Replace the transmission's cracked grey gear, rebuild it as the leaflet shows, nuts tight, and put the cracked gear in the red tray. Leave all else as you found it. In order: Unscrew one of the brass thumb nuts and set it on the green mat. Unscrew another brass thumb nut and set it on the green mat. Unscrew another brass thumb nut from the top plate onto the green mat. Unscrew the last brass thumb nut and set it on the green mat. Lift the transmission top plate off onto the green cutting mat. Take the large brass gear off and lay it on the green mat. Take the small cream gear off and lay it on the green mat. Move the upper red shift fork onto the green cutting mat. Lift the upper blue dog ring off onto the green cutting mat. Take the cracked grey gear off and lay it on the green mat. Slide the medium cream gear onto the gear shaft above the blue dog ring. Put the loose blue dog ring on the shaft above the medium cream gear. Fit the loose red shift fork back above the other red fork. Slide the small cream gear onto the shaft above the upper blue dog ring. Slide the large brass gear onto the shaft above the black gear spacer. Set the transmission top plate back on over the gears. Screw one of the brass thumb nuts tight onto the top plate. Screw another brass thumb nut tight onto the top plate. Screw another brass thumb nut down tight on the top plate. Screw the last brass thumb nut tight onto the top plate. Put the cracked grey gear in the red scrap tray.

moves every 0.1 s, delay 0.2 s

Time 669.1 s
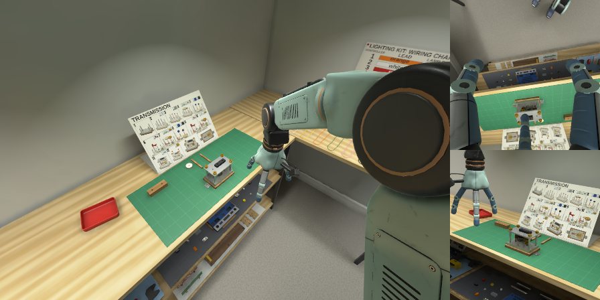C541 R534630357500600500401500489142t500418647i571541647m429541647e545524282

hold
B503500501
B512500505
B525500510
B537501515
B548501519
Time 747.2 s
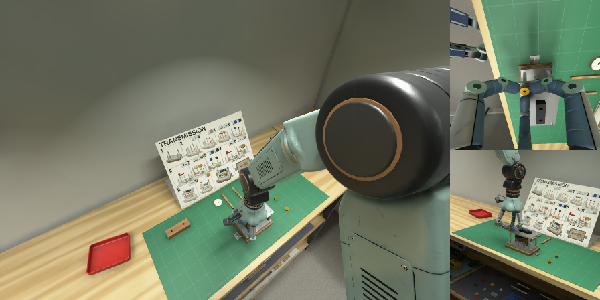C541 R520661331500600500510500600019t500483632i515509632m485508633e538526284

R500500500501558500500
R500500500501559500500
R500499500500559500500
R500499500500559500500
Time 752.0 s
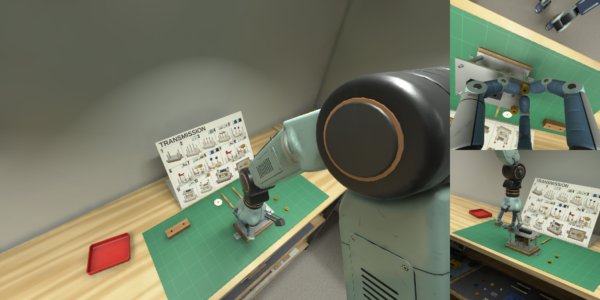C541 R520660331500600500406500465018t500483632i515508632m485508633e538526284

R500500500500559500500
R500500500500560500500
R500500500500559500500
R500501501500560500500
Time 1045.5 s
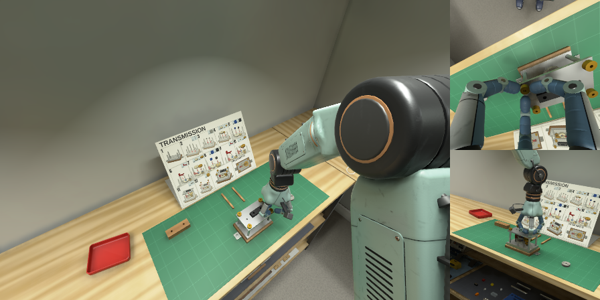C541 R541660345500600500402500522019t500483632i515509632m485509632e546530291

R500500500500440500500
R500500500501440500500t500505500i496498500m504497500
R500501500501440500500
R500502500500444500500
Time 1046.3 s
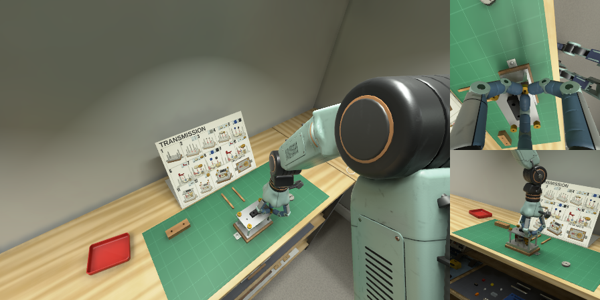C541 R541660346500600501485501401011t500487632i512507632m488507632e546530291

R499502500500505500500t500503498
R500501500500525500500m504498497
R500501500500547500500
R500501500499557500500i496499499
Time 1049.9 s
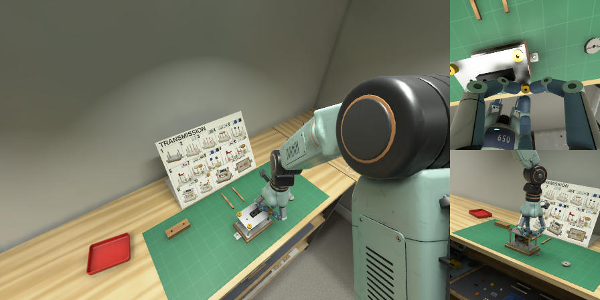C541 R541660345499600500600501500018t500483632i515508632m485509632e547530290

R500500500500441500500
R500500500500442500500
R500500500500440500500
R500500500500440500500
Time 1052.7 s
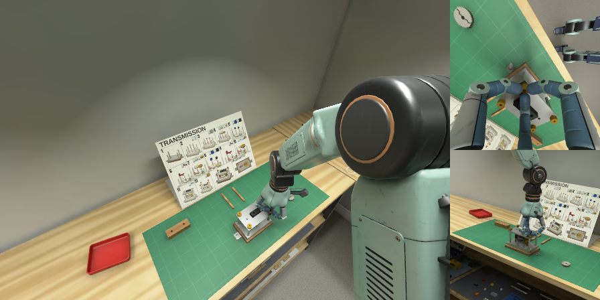C541 R541660345500600501437501422010t500486632i511506633m489506633e546530291

R501501500500556500500
R501501499500557500500
R501501499499556500500
R501501499499555500500
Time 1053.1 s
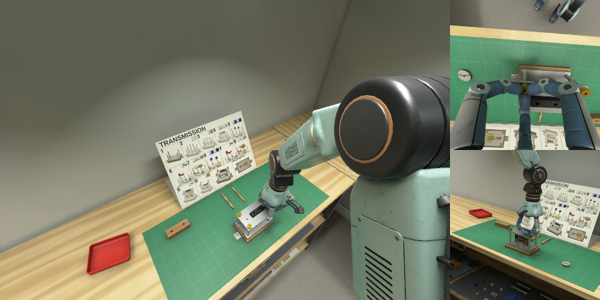C541 R541660346500600501400500495010t500487632i511506633m489507633e546530291

R501501499500556500500
R500501499500556500500
R500501499499556500500
R501501499499555500500
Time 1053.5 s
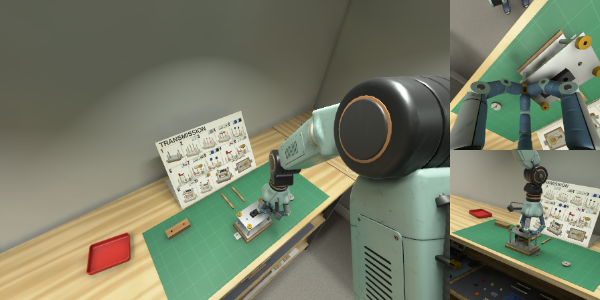C541 R541660346500600500429500571010t500487632i511507633m489507633e546530291

R500501498500555500500
R500501498500556500500
R500501498500557500500
R500501498500556500500
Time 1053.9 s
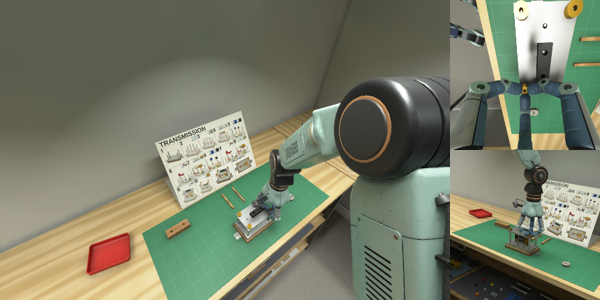C541 R541660346499600500505500600010t500487632i511507633m489507633e546530291

R500501498500555500500
R500501498500555500500
R500501499500555500500
R499501499499556501500
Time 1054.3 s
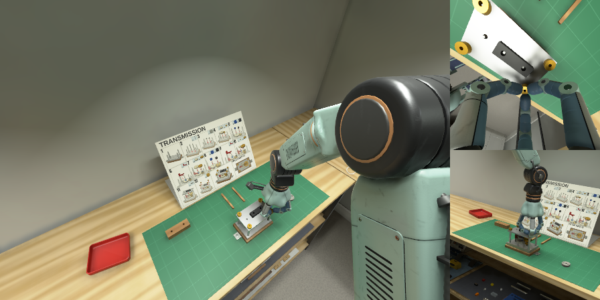C541 R541660346499600501571500570010t500487632i511507633m489507633e546530291

R499501499500556501500
R499501499500556500500
R499501499499556500500
R499501499499556500500i490497494m507493494
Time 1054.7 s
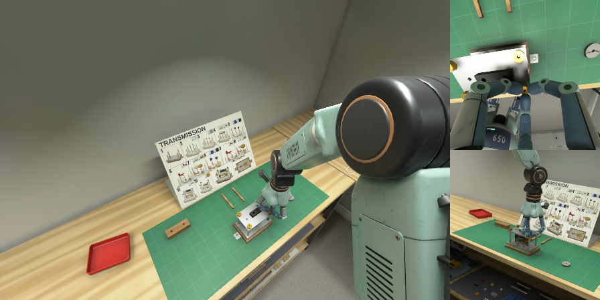C541 R541660346499600501599502484010t500487632i511506633m489507633e546530291

R499501499500555500500
R500501499500551500500
R500501500499533500500
hold
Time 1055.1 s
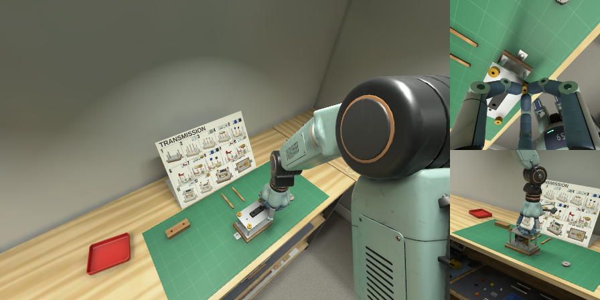C541 R541660345499600501555502416010t500487632i512505633m490508632e546530290

R500500500500499500500i488500494m505491494
hold
hold
hold
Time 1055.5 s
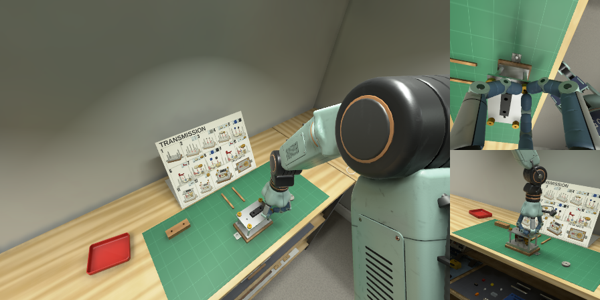C541 R541660345499600501530501405010t500486632i512505633m490508632e546530291

hold
Rt500506497i491498495m506493495
Rt500503499i495500498m502496498
Rt500499500i501500500m499500500
Rt500497500i502501500m498501500
Rt500495500i504502500m496502500
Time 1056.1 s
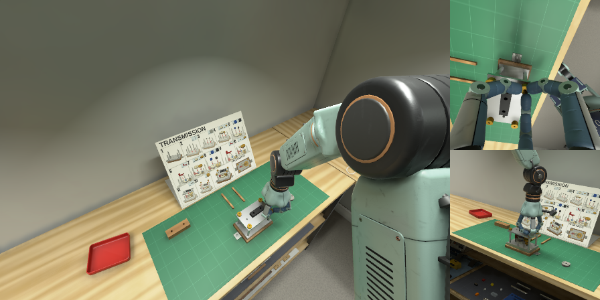C541 R541660346499600501531501405010t500486633i511505633m490508633e546530291

Rt500497500i504503500
Rm497501500
hold
Ri500501500
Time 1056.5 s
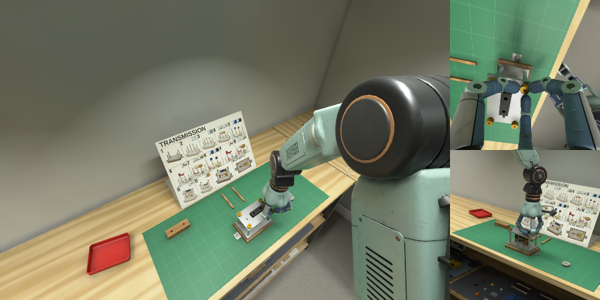C541 R541660345499600501531501405018t500482633i515507633m486509633e546530291

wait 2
R501495501
R502489502500497500500t500494500i505503500m494502500
R505490505500478500500t500491500i507504500m492504500
R510493509500458500500
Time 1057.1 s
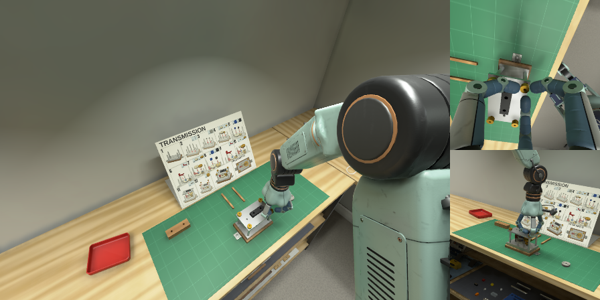C541 R542659346499600501531501405019t500482632i515509633m485509633e547529290

R515497515500447501500m496502500
R518500519500444501500t500499500i502501500
R521505522501443500500
R525509525501443500500
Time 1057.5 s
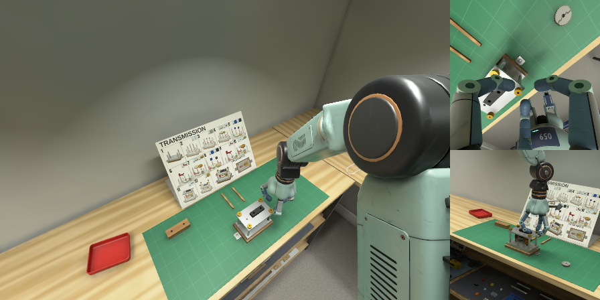C541 R547656351498600500582502442036t500474632i522512633m478513633e549529290

R528512527501442500500
R528515528501442500500
R528516528501441500500
R526517526501442500500
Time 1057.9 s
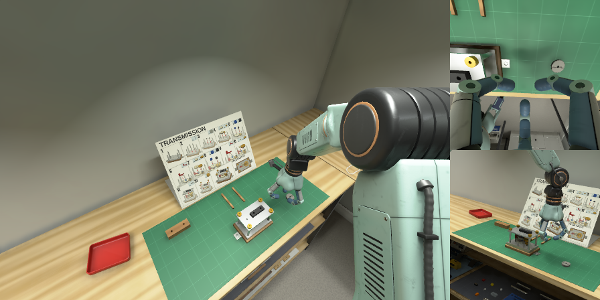C541 R556659360498600500599502513036t500474633i523513633m477513633e553536298

R522517522501443500500
R518517518501443500500
R512517513502444499500
R508517508502449499500
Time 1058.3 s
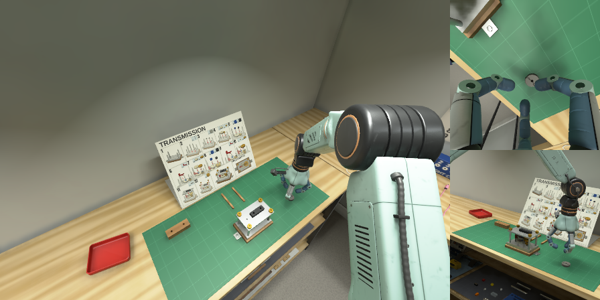C541 R568668372498600499544502590036t500474633i523513633m477513633e559547307

R504517503501469500500
R501515501500489500500
R500509501
R499503500
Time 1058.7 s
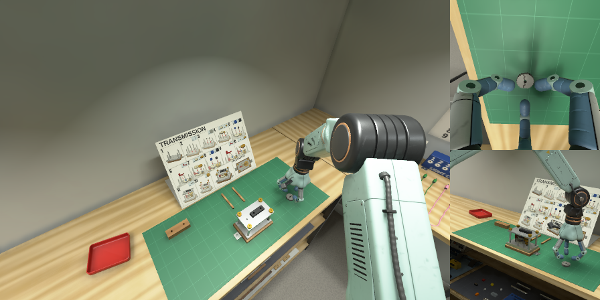C541 R571675375499600500486500599036t500474633i523513633m477513633e561553312

hold
hold
R500507500
R500514500
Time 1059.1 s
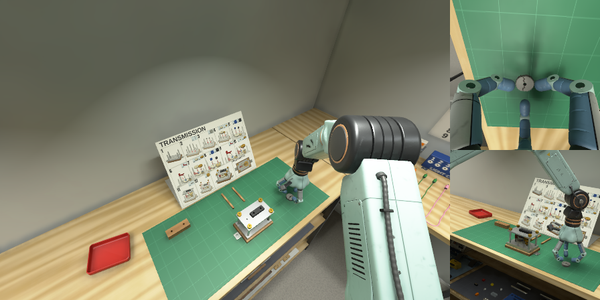C541 R571677375499600500486500599036t500474633i523513633m477513633e561555313

R500516500
R500513500
R500508500
R500502500
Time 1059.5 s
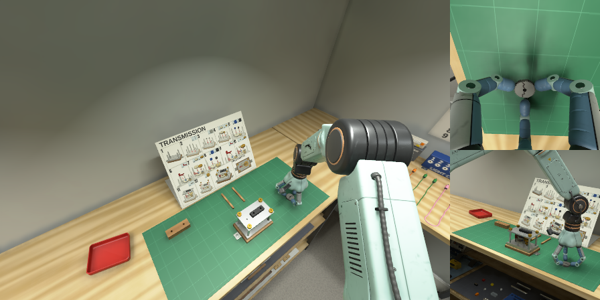C541 R571682375499600500486500599036t500474633i523513633m477513633e561557315

Rt500506500i496498500m504498500
hold
Ri496498500
Rt500500499i498499499m502499499
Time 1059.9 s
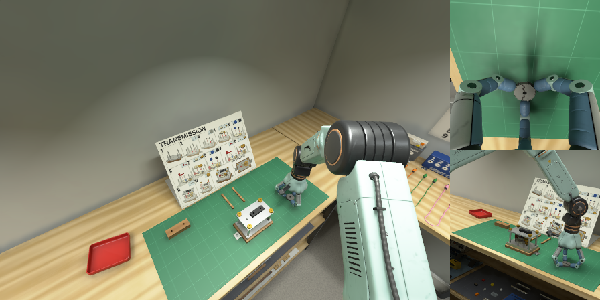C541 R571683375499600500486500599032t500476633i521512632m479512632e561558315

Rt500503497i493496496m507496496
Rt500507495i489494493m511494493
Rt500508496i488493493m512493493
hold
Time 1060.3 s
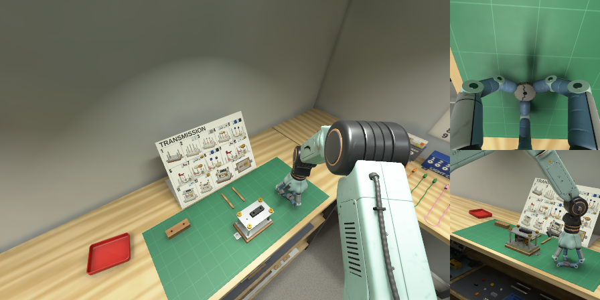C541 R571683375499600500486500599029t500478632i520511632m480511632e561558315

Ri489494494
hold
hold
R500490500
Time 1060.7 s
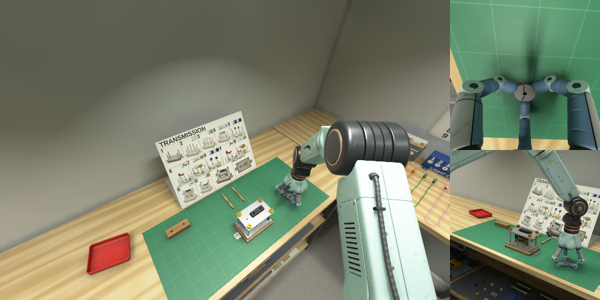C541 R571683375499600500486500599028t500478632i519510631m480511631e561559315

R499479500500498500500
R497475500500492500500
R494476500500486500500
R485480501500483500500
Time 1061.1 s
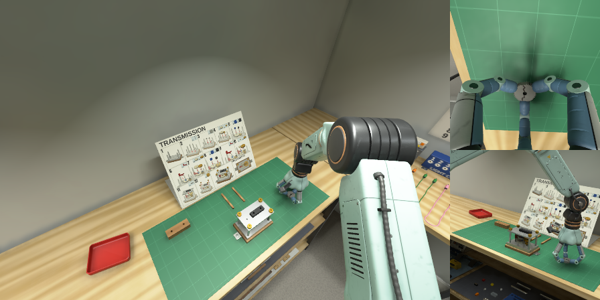C541 R571677375500600500483500599028t500478632i519510631m480511631e561556314

R474482503500483500500
R463486503500483500500
R454488504500483500500
R450490504500483500500
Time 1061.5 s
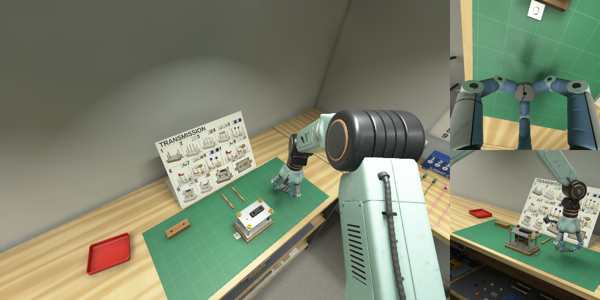C541 R564670376500600500463500593028t500478632i519510631m480511631e557550310

R448490503500483500500
R446490500500483501500
R446492496500483501500
R446495491500483500500
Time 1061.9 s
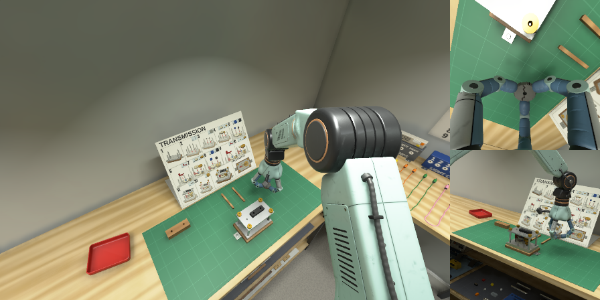C541 R540664377500600500437500578028t500478632i519510631m480511631e547548309

R446497488500483500500
R447498485500483501500
R448498482500483501500
R449499480500483500500
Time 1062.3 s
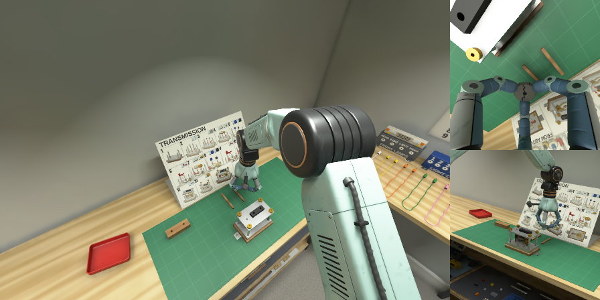C541 R517662373500600500419500559028t500478632i519510631m480511631e536547307

R449500479500483500500
R450502478500483500500
R450502477500483500500
R452502477500483501500
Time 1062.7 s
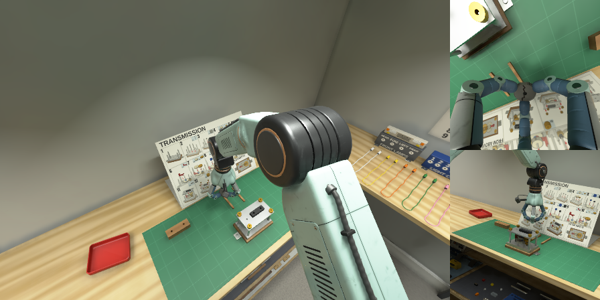C541 R494662364500600501407500536028t500478632i519510631m480510631e526546303

R452502477499483501500
R451502476499483500500
R451503476500483500500
R451502477500483501500
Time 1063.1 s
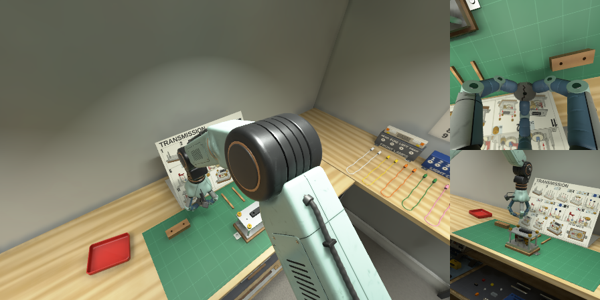C541 R473663354500600500401500511028t500478632i519510631m480510631e515547299

R451502477500483501500
R450502476500483500500
R450503476500483500500
R452502477500483500500
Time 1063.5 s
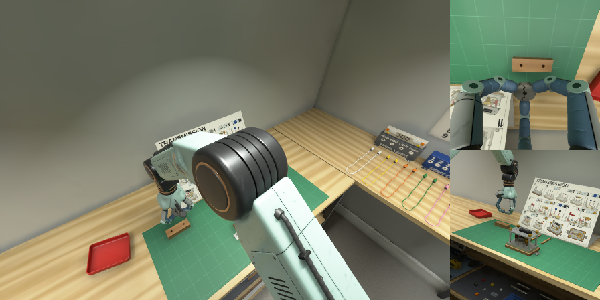C541 R451664344500600501401500485028t500478632i519510631m480510631e504551295

R452502476500483501500
R451502476500483501500
R451503476500484500500
R451503477500489500500
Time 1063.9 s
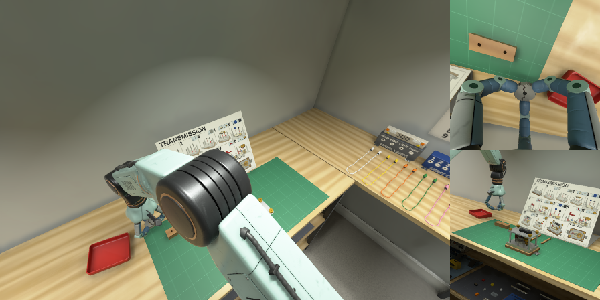C541 R430665333500600501408500460028t500478632i519510631m480510631e492557290

R452502477500495501500
R458502480
R464502482
R472502486
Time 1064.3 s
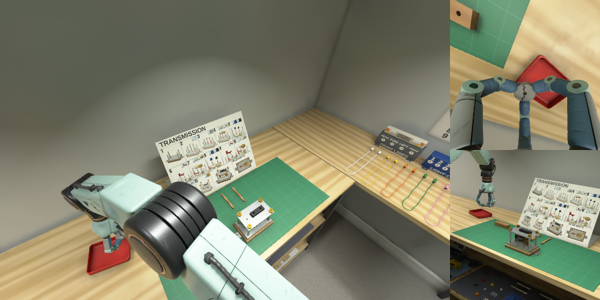C541 R408665323500600501415501448028t500478632i519510631m480510631e480569284

R478501489
R488500495
hold
R500500500
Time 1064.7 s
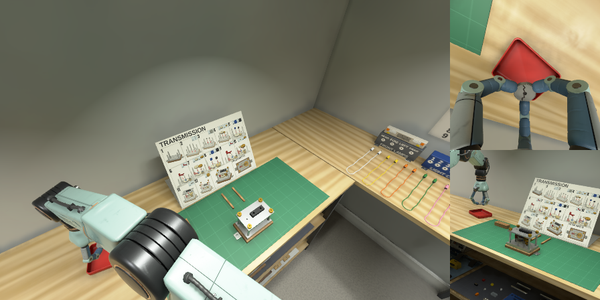C541 R397666317500600501415501448028t500478632i519510631m480510631e473581280

hold
R500502500500498500500
R500509503501491500500
R501518505501483501500
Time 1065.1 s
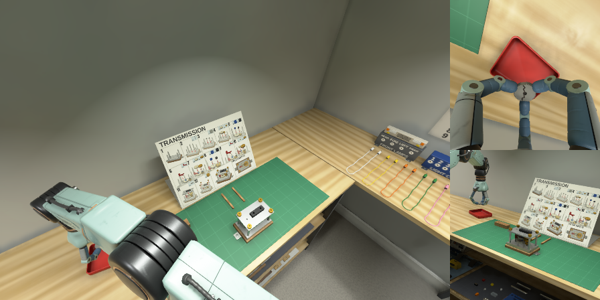C541 R397666317500600501415500448028t500478632i519510631m480510631e472582280

R501525505501479501500
R501527504501479500500
R501524503500486500500
R500517502500494501500
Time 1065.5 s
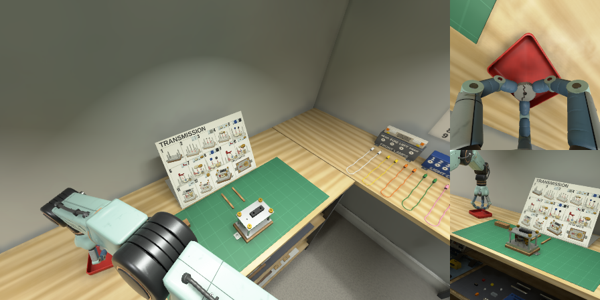C541 R397674319499600502431501428028t500478632i519511631m480510631e472585280

R500510500
hold
hold
Rt500508496i490493494m511495494
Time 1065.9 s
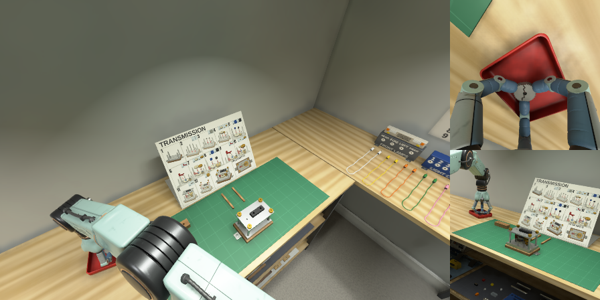C541 R397681319498600502438500422028t500478632i519511631m480510631e471589281

hold
hold
R500501501
R500502501
R500504500
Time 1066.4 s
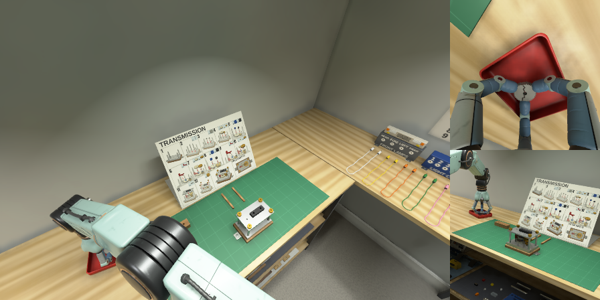C541 R397681319498600502438500422028t500478632i519510631m481511631e472589281

R500504500
R500504500
R500505500
R500504500
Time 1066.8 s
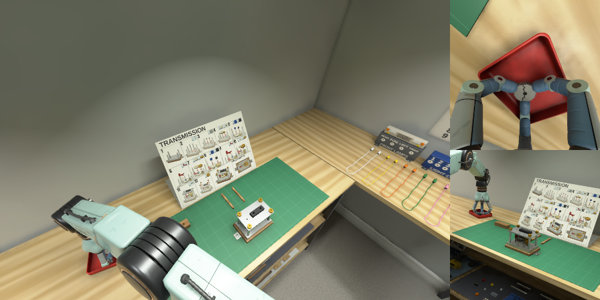C541 R397682320498600502438500422028t500478632i519510631m481511631e471590281

R500500500
hold
hold
hold
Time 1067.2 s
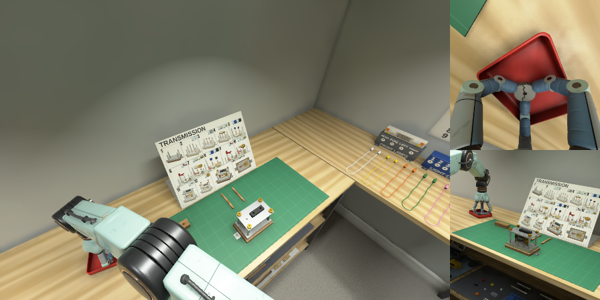C541 R397683320498600502438500422028t500478632i519510631m481511631e471591281

Ri489495494m510493494
hold
Rt500505497i493497496m507495496
R500500499t500501499i498499499m502499499
Rt500498500i502500500m499502500
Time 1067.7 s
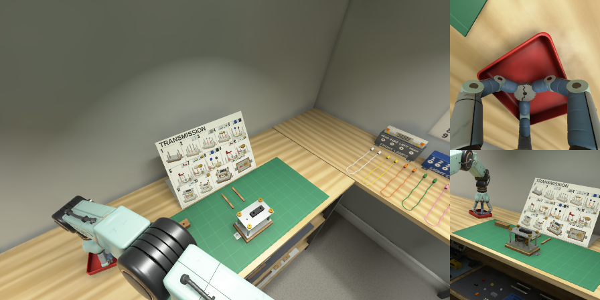C541 R397683320498600502438500422028t500478632i519510631m480510631e471591281

R500499500t500497500i503501500m498503500
Rt500497500i503501500m498502500
Ri502501500
Rt500498500i502501500
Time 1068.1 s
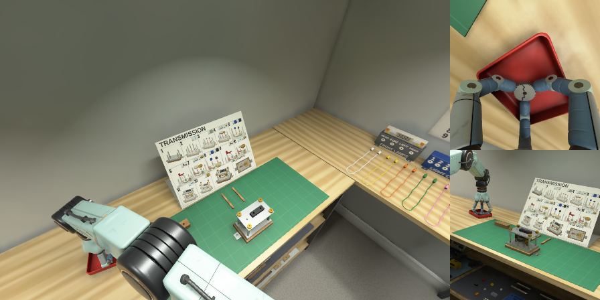C541 R397682319498600502438500422033t500475632i522511632m479512632e471591281

Ri501502501m499501501
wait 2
R500498500
R500490500
R500480500t500494502i507504504m493504504
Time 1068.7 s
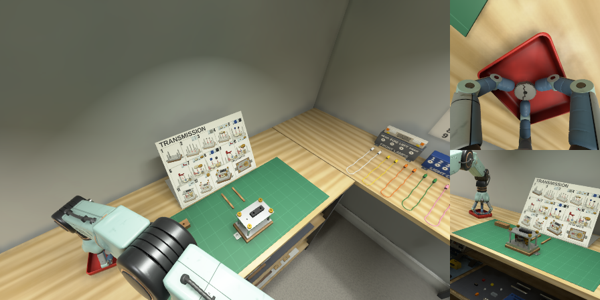C541 R397682319498600502438500422038t500473632i523513632m477514632e471590281

R501471499t500491508i512507511m487507511
R501467499t500488511i511507510
R501465499t500492508
R501466500
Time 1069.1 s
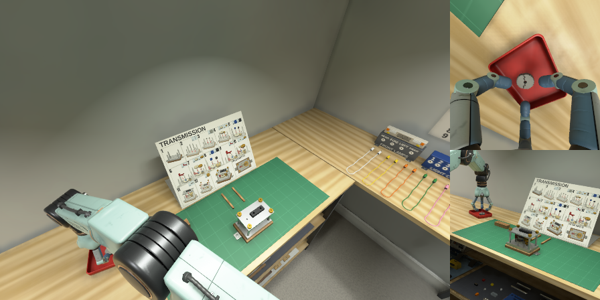C541 R397673319498600502438500422056t500466637i532518640m468519640e472585281

R501471499
R500478499
R500489500t500498500
hold
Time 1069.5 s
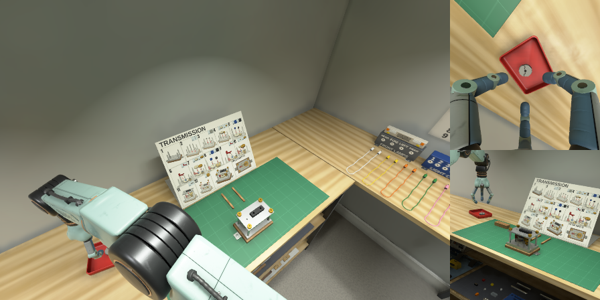C541 R398660319498600502438500422066t500460644i536521643m464521643e474577280

hold
hold
hold
hold
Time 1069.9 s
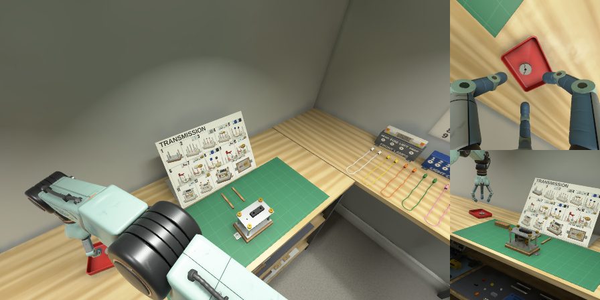C541 R398657319498600502438500422067t500458644i536521643m464521643e475576280

hold
hold
hold
hold
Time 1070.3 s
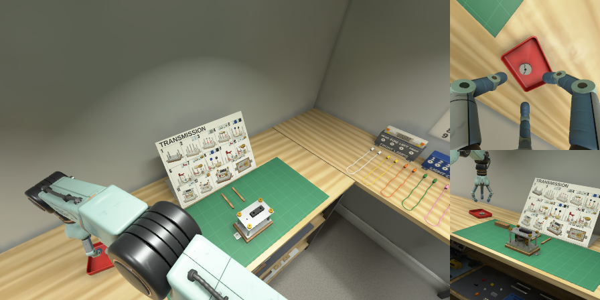C541 R398658319498600502438500422067t500458644i536521643m464521643e475576280

hold
hold
hold
hold
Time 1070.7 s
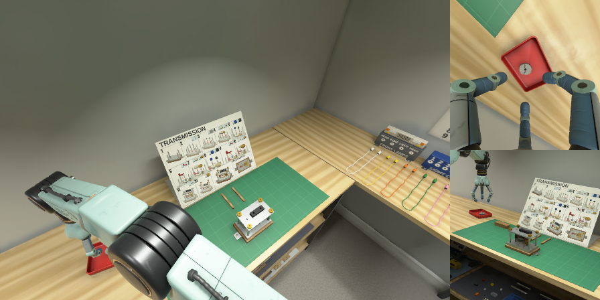C541 R398658319498600502438500422067t500458644i536521643m464521643e475576280

done
